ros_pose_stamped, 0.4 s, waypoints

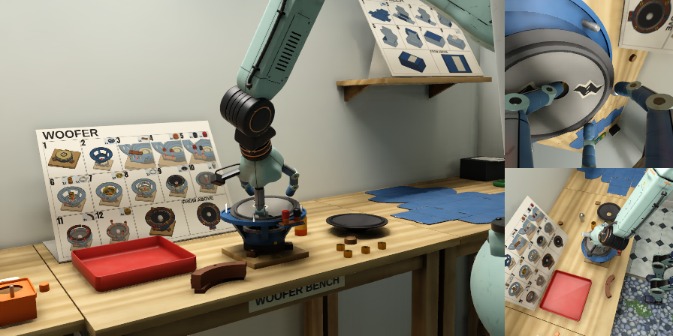R 505 107 106, 42 -48 -77, 50 -58 64, 80, tips 0 -48 146, 42 24 146, -41 24 146. Base. Camera -349 746 321, 81 -57 -14, -58 -82 -3
pose: {position: {x: 0.5053, y: 0.1067, z: 0.1064}, orientation: {x: 0.880, y: 0.330, z: 0.120, w: 0.320}}
gripper: {position: 0.0795}
thumb: {thumb_x: 0.0000, thumb_y: -0.0480, thumb_z: 0.1464}
index: {index_x: 0.0415, index_y: 0.0241, index_z: 0.1463}
middle: {middle_x: -0.0410, middle_y: 0.0236, middle_z: 0.1462}
base: {forward: 0.0000, left: 0.0000, turn_left: 0.000}

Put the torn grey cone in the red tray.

pose: {position: {x: 0.5068, y: 0.1060, z: 0.1044}, orientation: {x: 0.875, y: 0.328, z: 0.126, w: 0.334}}
gripper: {position: 0.0800}
thumb: {thumb_x: 0.0000, thumb_y: -0.0483, thumb_z: 0.1464}
index: {index_x: 0.0411, index_y: 0.0242, index_z: 0.1463}
middle: {middle_x: -0.0415, middle_y: 0.0237, middle_z: 0.1462}
base: {forward: -0.0001, left: -0.0002, turn_left: 0.000}
